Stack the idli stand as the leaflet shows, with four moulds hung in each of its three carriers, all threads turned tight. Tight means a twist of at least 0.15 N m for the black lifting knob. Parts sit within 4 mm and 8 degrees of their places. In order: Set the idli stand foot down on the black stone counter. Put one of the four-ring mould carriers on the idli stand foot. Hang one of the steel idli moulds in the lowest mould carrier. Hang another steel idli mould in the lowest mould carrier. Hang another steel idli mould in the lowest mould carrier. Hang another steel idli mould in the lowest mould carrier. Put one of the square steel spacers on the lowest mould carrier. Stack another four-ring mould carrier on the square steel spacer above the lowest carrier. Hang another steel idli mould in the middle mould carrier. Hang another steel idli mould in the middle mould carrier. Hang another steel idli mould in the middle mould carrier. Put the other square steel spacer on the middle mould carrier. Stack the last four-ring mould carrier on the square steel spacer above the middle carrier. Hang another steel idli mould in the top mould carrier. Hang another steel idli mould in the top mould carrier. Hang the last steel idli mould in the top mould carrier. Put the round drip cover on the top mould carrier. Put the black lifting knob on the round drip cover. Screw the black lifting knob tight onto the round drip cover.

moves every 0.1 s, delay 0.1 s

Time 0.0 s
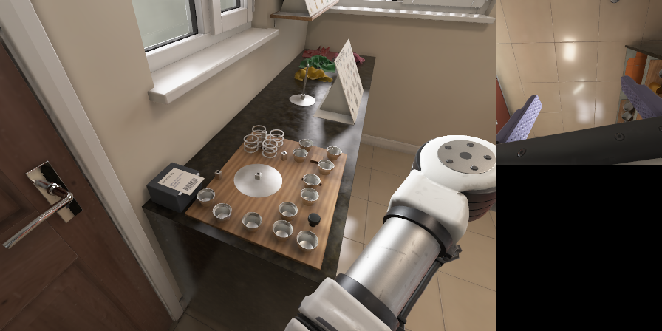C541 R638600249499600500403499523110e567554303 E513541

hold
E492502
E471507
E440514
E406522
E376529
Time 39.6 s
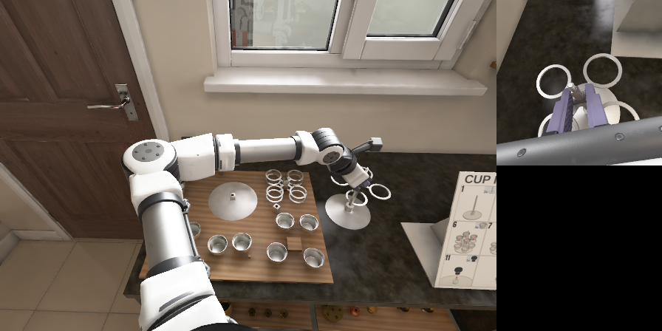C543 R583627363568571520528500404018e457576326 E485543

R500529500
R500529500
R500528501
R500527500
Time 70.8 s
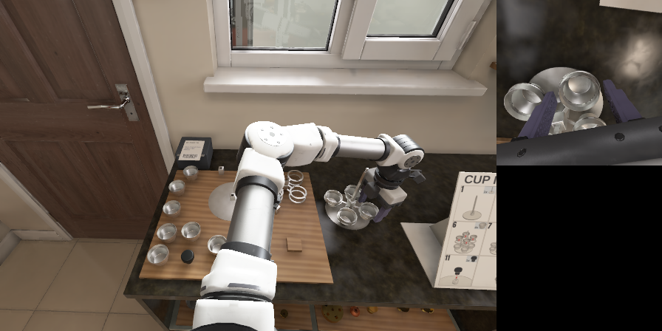C543 R593651356500600500528500404065e508572333 E485543

hold
R500492500
R500482500
R500467500
R499457498
R499453495501499499500
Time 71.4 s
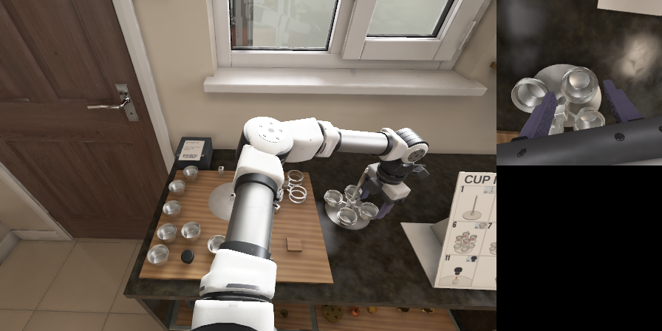C543 R593644356500600500528500404065e507568333 E485543

R498456491501498498500
R496463484501497496500
R494470478501496495500
R489479475502495493500
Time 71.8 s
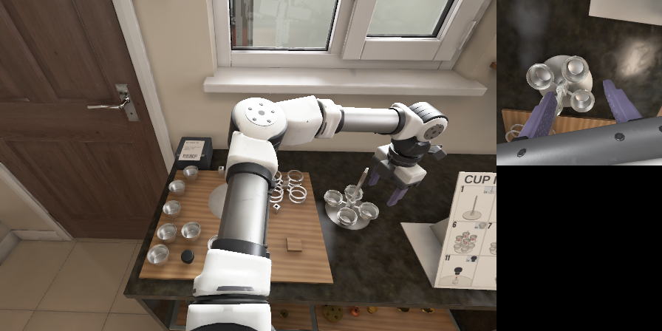C543 R592626353503600502531501405065e503558331 E485543

R485487474503493491468
R479496477504492489500
R473503482505491489500
R466509490505491488500
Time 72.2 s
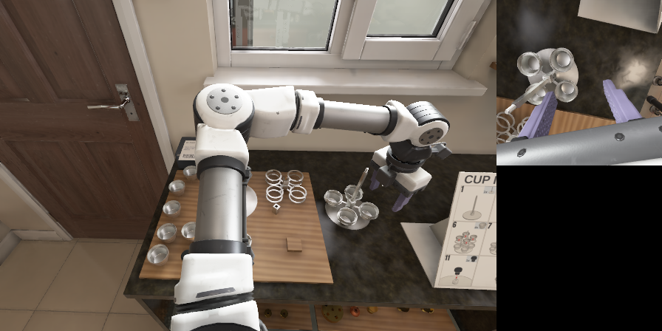C543 R586620343515599507539501408064e488552330 E485543

R461511498505491488500
R456513508506491488500
R453514515507491489500
R451516520507491489500
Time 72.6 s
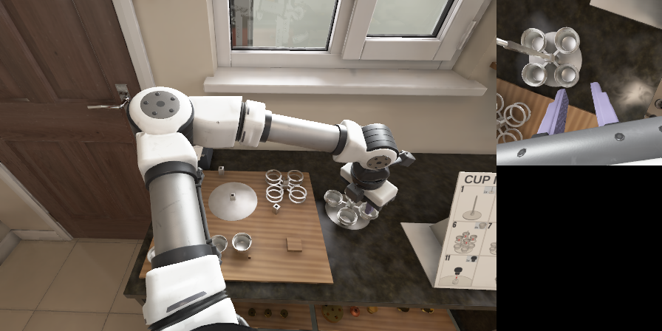C543 R571624341530594518551500414033e465552324 E485543

R450516522507491489500
R449516523508490489500
R449515522508490490500
R448515522509491491500
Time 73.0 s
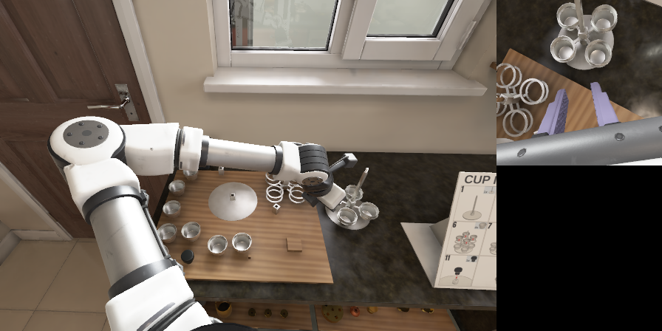C543 R551630350541585532562500422033e441559313 E485543

R449516522509491491500
R454518520508492492500
R461519517507493493500
R475518511505495496500
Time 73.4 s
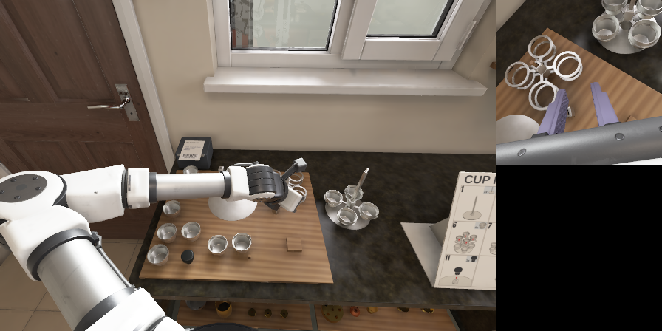C543 R531637359546575547572500430033e423571297 E485543

R488516505
R498509501
R500504500500500500500
hold
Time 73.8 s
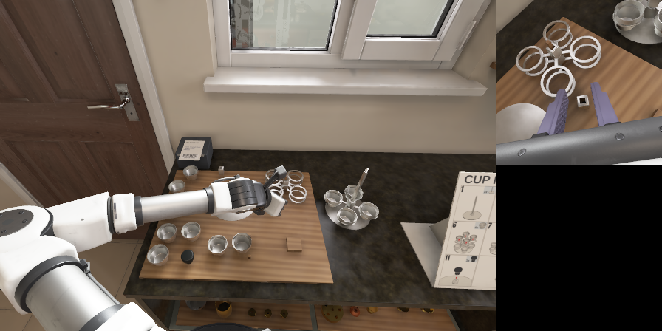C543 R524643362547571553575500434033e418580291 E485543

hold
R500504501
R500509501500499500500
R500514501e501513501
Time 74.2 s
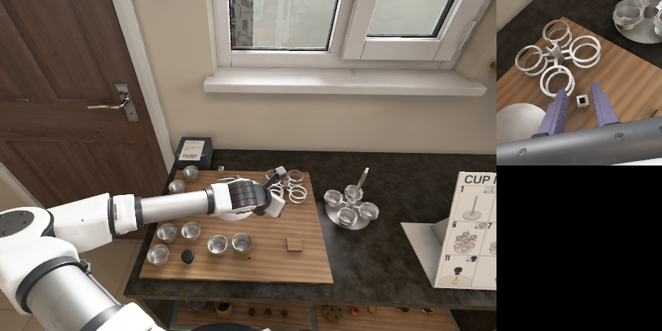C543 R524643362547571553575500434033e418581291 E485543

R501517501500499500500e502515502
R501517501e502513502
R500515501e500511500
R499510500e500508499
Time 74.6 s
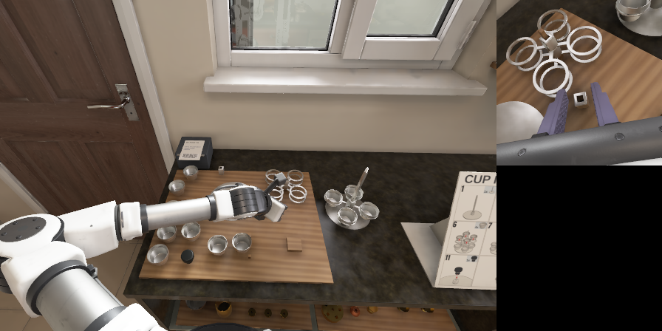C543 R524649362546571553575500434033e419586292 E485543

R499505500500500500468e500505499
R500502500e500501500
R500502500e500501500
Re500500500
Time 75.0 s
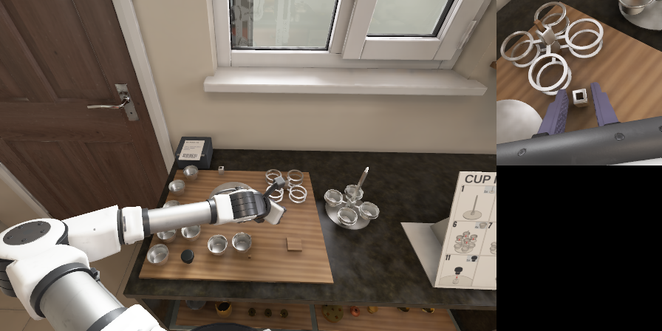C543 R524652362546571553576500434026e419588291 E485543

hold
R500501500
hold
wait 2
R500495500
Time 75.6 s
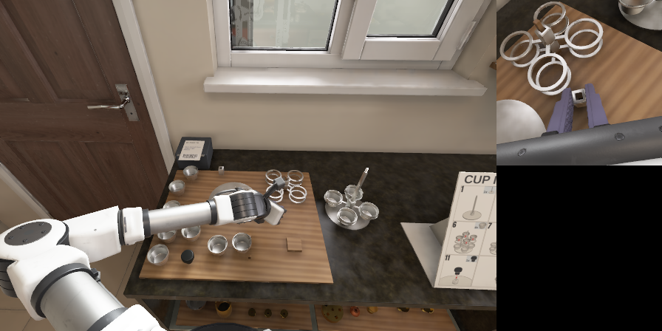C543 R524653362546571554575500434018e419589291 E485543

R501487500
R505474500500501500500
R511465499500504500500
R524461499500508500500e512460517
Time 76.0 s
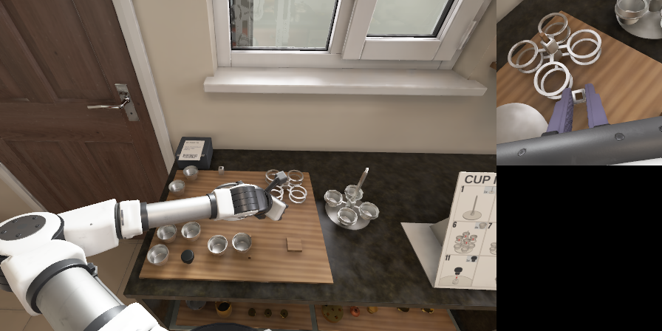C543 R525646362547571553575500434018e419585292 E485543

R536460499500512500500e520456524
R545460499500515500500e524455526
R547459498500516499500
R548459497500517499500
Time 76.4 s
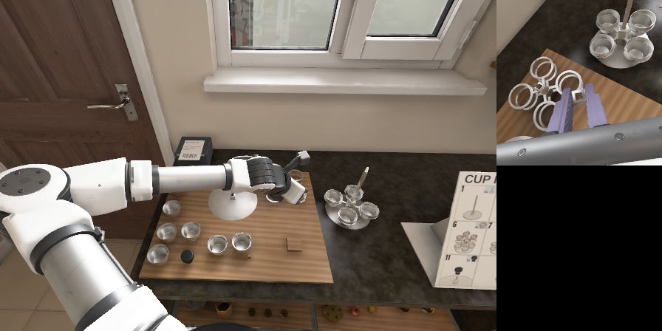C543 R540629362555571544562500422018e426567300 E485543

R547460498500517500500
R546460498500516500500
R544462498500515500500
R538467498500513499500
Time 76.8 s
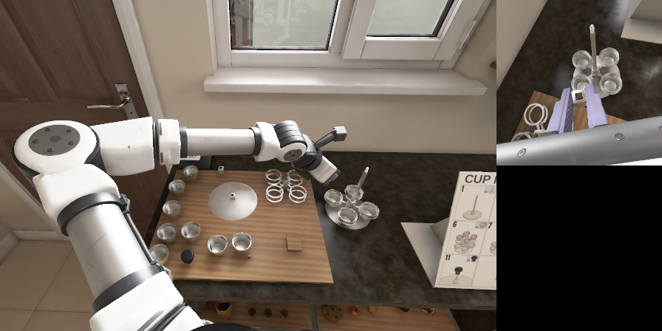C543 R559613361564571530543500410018e438556309 E485543

R531474498500511499500
R521482498500508500500
R513488499500505500500
R506494500
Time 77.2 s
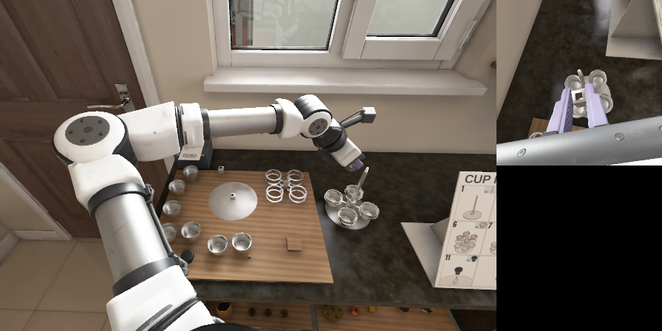C543 R570603360567571521529500404018e446556316 E485543

hold
hold
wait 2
R503500501
R506499502
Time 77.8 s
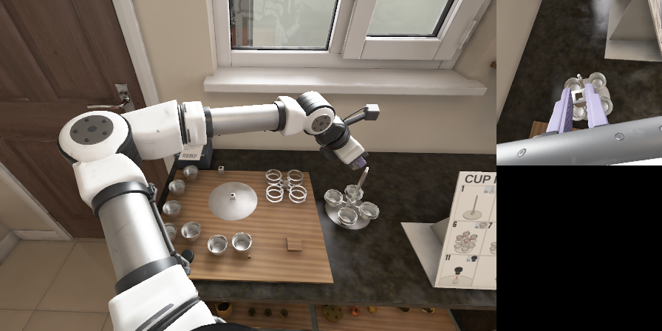C543 R571602360568571520528500404018e447557317 E485543

R511497503
R515496504
R518496504
R518496505
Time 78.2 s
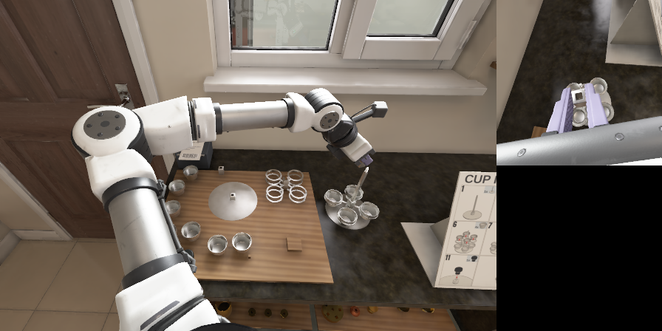C543 R576601361568571520528500404018e451556319 E485543

R515498504
R511500503
R507503501
R503506501
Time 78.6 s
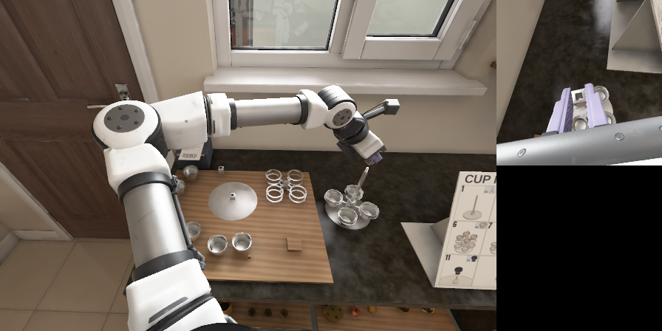C543 R582601363568571520528500404018e457555322 E485543

R501508501
R500508500
R500506500
R500504500
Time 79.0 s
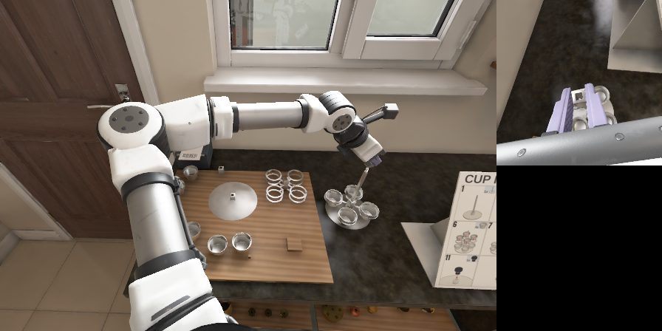C543 R582604363568571520528500404018e457556322 E485543

R500502500
hold
hold
R500503500
R500507500
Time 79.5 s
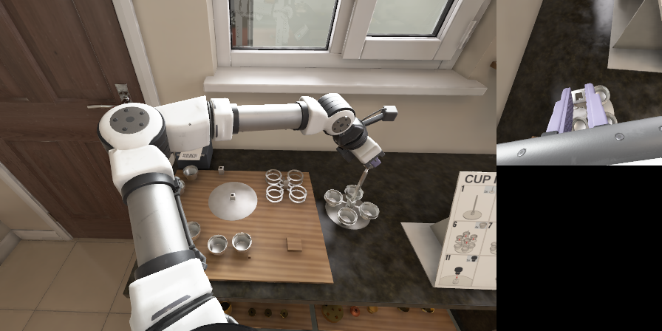C543 R582605363568571520529500404018e457557323 E485543

R500514500
R499520500
R499527500
R499528500
